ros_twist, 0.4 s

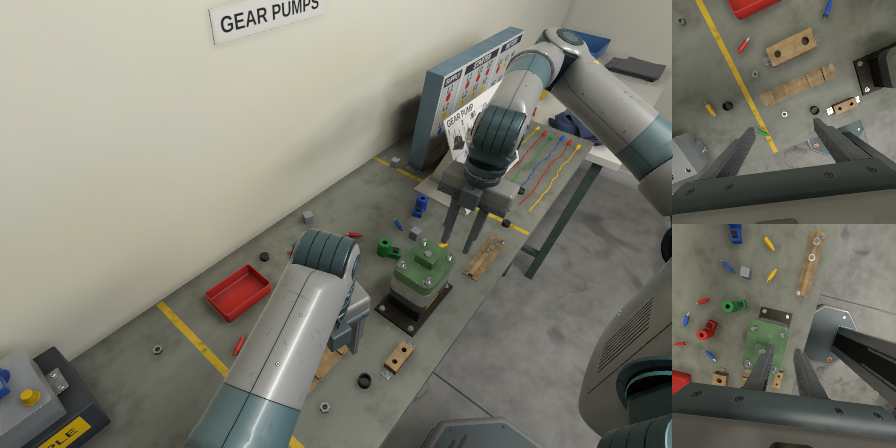R 423 -69 214, 0 0 -100, -100 -9 0, 36. L 465 297 171, 0 -1 -100, -26 -96 1, 108. Base. Camera 271 525 777, 45 -56 -69, -76 -65 4

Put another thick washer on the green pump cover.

right_twist: {linear: {x: -0.026, y: -0.216, z: -0.063}, angular: {x: 0.00, y: 0.00, z: 0.00}}
right_gripper: {position: 0.036}
left_twist: {linear: {x: 0.000, y: 0.000, z: 0.000}, angular: {x: 0.00, y: 0.00, z: 0.00}}
left_gripper: {position: 0.108}
cmd_vel: {linear: {x: 0.000, y: 0.000}, angular: {z: 0.000}}
